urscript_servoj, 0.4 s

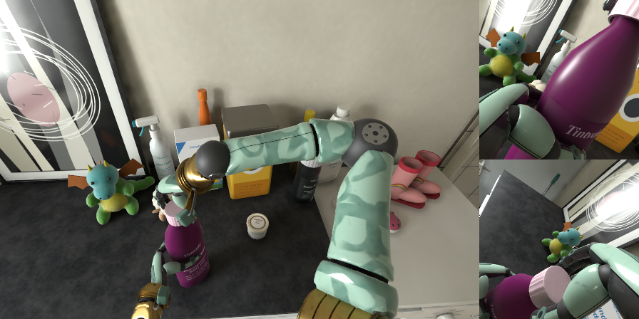R joints 150 58 37 121 88 51 -133, 410 -211 302, 0 0 -100, 98 19 0, 58, tips 13 4 105, 18 74 105, 3 74 105. L joints 77 -14 41 65 -43 41 55, 410 -210 151, -7 -96 -26, -100 8 1, 58, tips 13 -7 105, 17 -79 107, 3 -76 105. Torso joints 841. Camera 112 -69 716, 50 -56 -67, -75 -67 0
servoj([2.6169, 1.0196, 0.6509, 2.1091, 1.5335, 0.8818, -2.3139]) # right
rq_move(71) # right
set_thumb([0.013, 0.004, 0.105]) # right
set_index([0.018, 0.074, 0.105]) # right
set_middle([0.003, 0.074, 0.105]) # right
servoj([1.3397, -0.2452, 0.7090, 1.1397, -0.7439, 0.7185, 0.9549]) # left
rq_move(70) # left
set_thumb([0.013, -0.007, 0.105]) # left
set_index([0.017, -0.079, 0.107]) # left
set_middle([0.003, -0.076, 0.105]) # left
set_torso([0.841])

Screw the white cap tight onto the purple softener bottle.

servoj([2.6160, 1.0218, 0.6537, 2.1053, 1.5421, 0.8778, -2.3379]) # right
rq_move(96) # right
set_thumb([0.013, 0.008, 0.105]) # right
set_index([0.018, 0.069, 0.105]) # right
set_middle([0.003, 0.069, 0.105]) # right
servoj([1.3394, -0.2458, 0.7088, 1.1388, -0.7433, 0.7187, 0.9540]) # left
rq_move(116) # left
set_thumb([0.013, -0.028, 0.103]) # left
set_index([0.017, -0.074, 0.108]) # left
set_middle([0.003, -0.066, 0.104]) # left
